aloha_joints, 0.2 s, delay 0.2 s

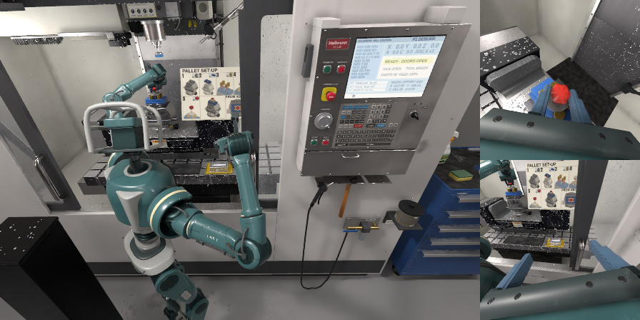R joints 104 77 -42 118 -53 72 -6, 334 -211 1452, 52 76 -39, 85 -50 17, 110. L joints -13 137 18 66 -96 93 72, 418 629 1450, 7 76 -64, 100 -9 0, 35. Torso joints 491. Base. Camera -171 -826 1886, 55 63 -55, 74 -67 -3
[-0.226, 2.392, 0.310, 1.155, -1.672, 1.628, 1.256, 0.31, 1.819, 1.345, -0.741, 2.056, -0.930, 1.259, -0.098, 1.00, 0.491, 0.000, 0.000, 0.000]

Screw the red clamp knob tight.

[0.174, 2.011, 0.368, 1.333, -1.598, 1.401, 0.439, 0.22, 1.819, 1.345, -0.741, 2.059, -0.932, 1.258, -0.095, 1.00, 0.492, 0.000, 0.000, 0.000]
